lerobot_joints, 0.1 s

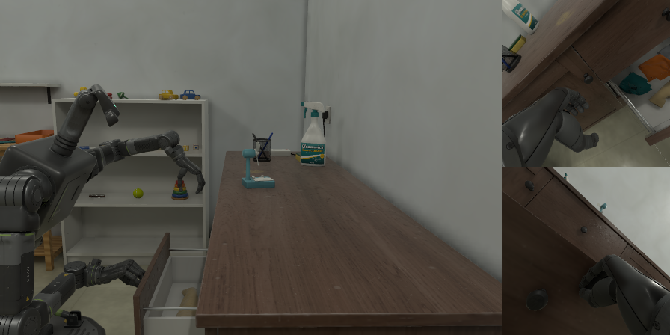R joints 29 16 -83 109 -87 -84 87, 401 21 481, 79 0 -62, 62 0 79, 0, tips 14 39 124, 21 49 124, 4 45 123, -12 51 122, -28 53 109. L joints 127 93 -85 120 82 -74 28, 504 416 702, -11 0 -99, -99 0 11, 52, tips 15 -14 124, 21 -81 125, 4 -81 125, -13 -81 122, -27 -83 109. Torso joints 16. Base. Camera 706 -1235 1108, 3 98 -18, 100 -3 1
{"right_j1.pos": 29.1, "right_j2.pos": 16.2, "right_j3.pos": -83.2, "right_j4.pos": 109.5, "right_j5.pos": -86.6, "right_j6.pos": -83.7, "right_j7.pos": 86.7, "right_grip.pos": 0, "right_thumb_x.pos": 14.4, "right_thumb_y.pos": 39.3, "right_thumb_z.pos": 123.8, "right_index_x.pos": 21.0, "right_index_y.pos": 49.0, "right_index_z.pos": 123.9, "right_middle_x.pos": 4.2, "right_middle_y.pos": 45.4, "right_middle_z.pos": 122.8, "right_ring_x.pos": -12.1, "right_ring_y.pos": 50.6, "right_ring_z.pos": 121.7, "right_little_x.pos": -27.8, "right_little_y.pos": 53.0, "right_little_z.pos": 109.1, "left_j1.pos": 127.4, "left_j2.pos": 92.6, "left_j3.pos": -84.9, "left_j4.pos": 120.0, "left_j5.pos": 82.1, "left_j6.pos": -74.5, "left_j7.pos": 28.5, "left_grip.pos": 54, "left_thumb_x.pos": 15.1, "left_thumb_y.pos": -13.6, "left_thumb_z.pos": 124.0, "left_index_x.pos": 21.0, "left_index_y.pos": -80.7, "left_index_z.pos": 125.1, "left_middle_x.pos": 4.1, "left_middle_y.pos": -80.5, "left_middle_z.pos": 125.4, "left_ring_x.pos": -12.8, "left_ring_y.pos": -81.3, "left_ring_z.pos": 121.8, "left_little_x.pos": -27.4, "left_little_y.pos": -83.0, "left_little_z.pos": 109.4, "t1.pos": 16.1, "forward.pos": 0.0, "left.pos": 0.0, "turn_left.pos": 0.0}

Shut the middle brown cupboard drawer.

{"right_j1.pos": 31.0, "right_j2.pos": 16.1, "right_j3.pos": -81.1, "right_j4.pos": 108.8, "right_j5.pos": -84.1, "right_j6.pos": -81.8, "right_j7.pos": 86.7, "right_grip.pos": 0, "right_thumb_x.pos": 14.7, "right_thumb_y.pos": 44.1, "right_thumb_z.pos": 122.8, "right_index_x.pos": 21.3, "right_index_y.pos": 49.8, "right_index_z.pos": 125.1, "right_middle_x.pos": 3.8, "right_middle_y.pos": 48.9, "right_middle_z.pos": 124.9, "right_ring_x.pos": -12.1, "right_ring_y.pos": 51.3, "right_ring_z.pos": 121.7, "right_little_x.pos": -27.7, "right_little_y.pos": 53.8, "right_little_z.pos": 109.1, "left_j1.pos": 127.4, "left_j2.pos": 92.6, "left_j3.pos": -84.9, "left_j4.pos": 119.9, "left_j5.pos": 82.1, "left_j6.pos": -74.5, "left_j7.pos": 28.5, "left_grip.pos": 54, "left_thumb_x.pos": 15.1, "left_thumb_y.pos": -13.7, "left_thumb_z.pos": 124.0, "left_index_x.pos": 21.2, "left_index_y.pos": -80.9, "left_index_z.pos": 125.0, "left_middle_x.pos": 4.1, "left_middle_y.pos": -80.3, "left_middle_z.pos": 125.3, "left_ring_x.pos": -12.7, "left_ring_y.pos": -81.3, "left_ring_z.pos": 121.8, "left_little_x.pos": -27.9, "left_little_y.pos": -82.9, "left_little_z.pos": 109.6, "t1.pos": 16.1, "forward.pos": 0.0, "left.pos": 0.2, "turn_left.pos": 0.0}
